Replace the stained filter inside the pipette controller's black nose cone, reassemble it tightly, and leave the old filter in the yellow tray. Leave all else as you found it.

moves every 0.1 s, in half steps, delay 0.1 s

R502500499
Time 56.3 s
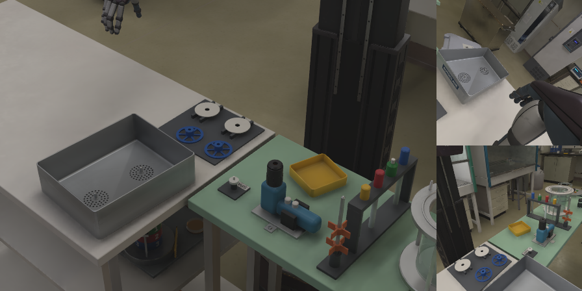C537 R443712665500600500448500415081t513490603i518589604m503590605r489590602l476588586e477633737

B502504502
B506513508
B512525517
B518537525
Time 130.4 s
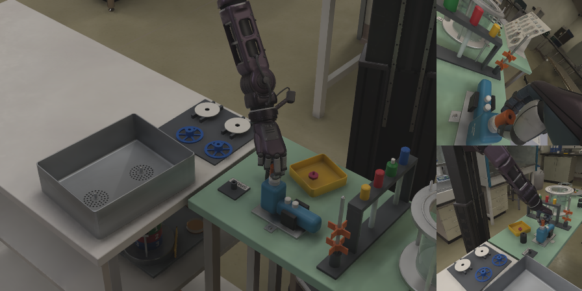C537 R533753565500600499527499404013t511524604i520550605m505549604r491536547l482535543e510656624

hold
hold
R501510502t502512497i499494498m500495498
R501500502t500499500i500499500m500499500
R501500502t500498500i500502500m500502500
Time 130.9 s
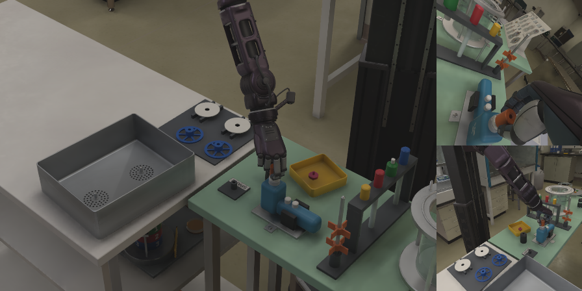C537 R533753565500600499527499404013t511524604i520551605m505549604r491536547l482535543e510655623

R501502502502502501500t500496500i500504500m500504500
Rt500491500i500511500m500512500r500500501l500500501
R504498501500500500500t501492500i500512500m500514501r500499504l500498504
R504498501t501496500i500508500m500509501r500499503l500499503
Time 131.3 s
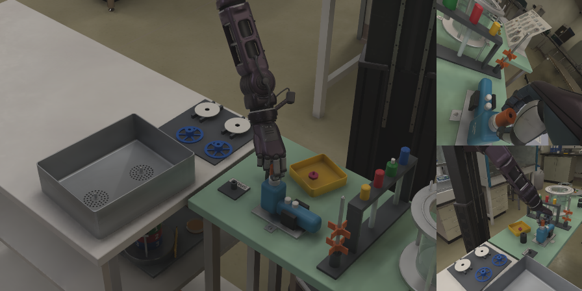C537 R532753565500600500526500404022t511520604i520556605m505554604r491536547l482535543e510655623

Rt501499500r500498505l501498504
Rt501501500r500500503l500500502
R502492501i500499500r500501503l500500502
R502480501r500500502l500500501e496476493
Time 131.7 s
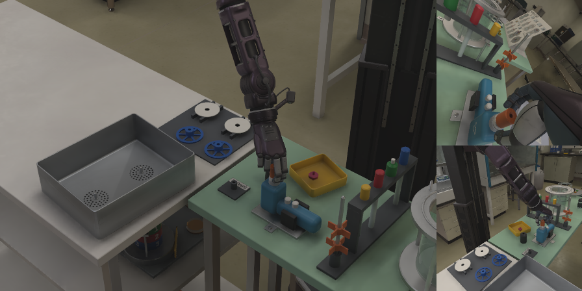C537 R532753565500600500527500404035t512515604i520564605m505563605r492534552l482533547e510655623

R503458505500498500500r500499502l500500501e491456495
R505436512500496500500r500499502
R504440537500492500500t500493500i500507500m500507500l500500501
R505470575500490500500
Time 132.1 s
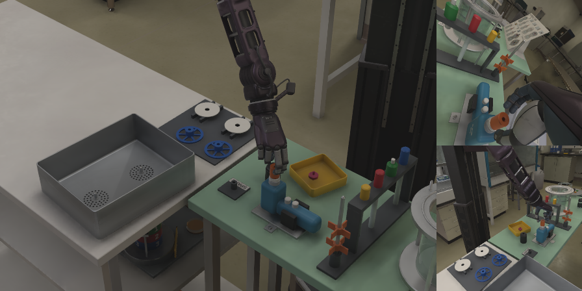C537 R533746566500600500528500404034t512516604i520563605m505563605r492534555l481534549e508647623

R506512598500486500500l501499501
R508548598500486500500l501499501
R506572575500486500500
R503586551502488501500
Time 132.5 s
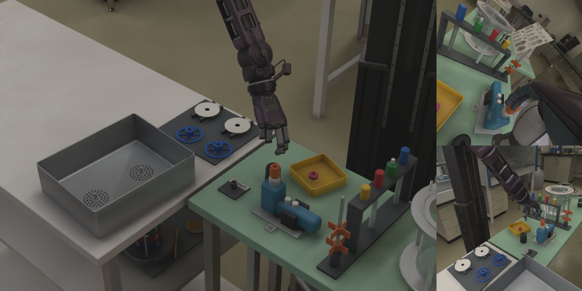C537 R533746582500600499536499407047t512509604i520569605m505570605r492534556l482533550e504648637

R501580530502490501500
R502562513500492500500
R503536505
R503516503
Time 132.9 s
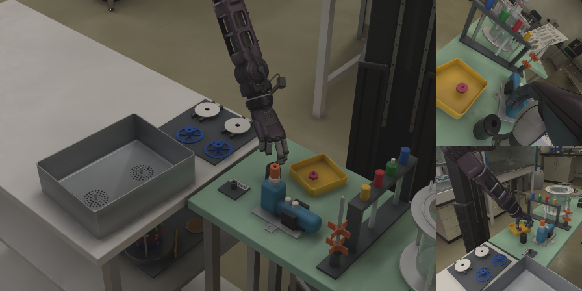C537 R534761590500600500543500410048t512509604i520570605m505570605r492534556l482533550e507662644

hold
hold
hold
hold
R503514497
